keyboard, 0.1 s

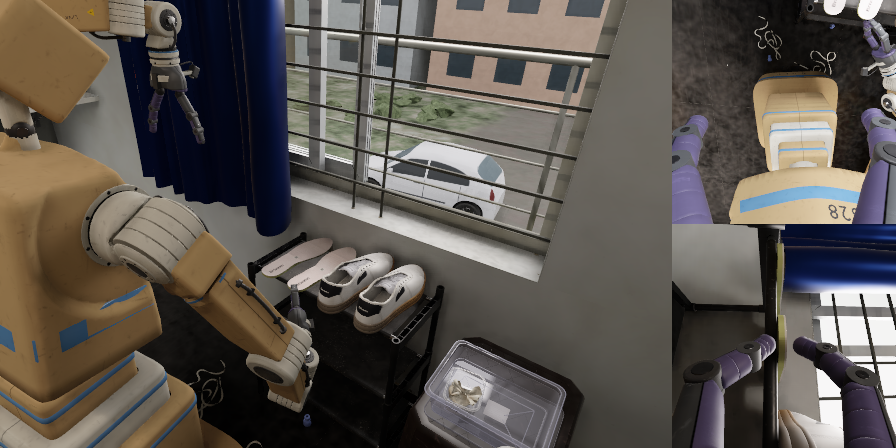R -91 730 920, -16 -8 98, 1 -100 -8, 14, tips 0 -15 146, 0 15 146. L -359 306 967, 0 100 0, 88 0 -47, 126, tips 0 75 146, 0 -74 147. Base. Camera 1268, 2 48 87, 100 -3 0

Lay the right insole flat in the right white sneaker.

R> r1 w7 x9 thumb 0 1 0
